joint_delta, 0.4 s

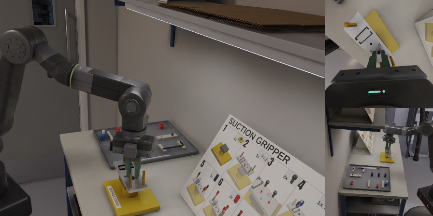R joints 56 36 64 0 80 90, 323 -502 103, 0 0 -100, 56 -83 0, 14. Torso joints 333. Base. Camera -212 -1095 644, 68 63 -38, 69 -72 6

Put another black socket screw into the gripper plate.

R437496461501543383510 B500500500
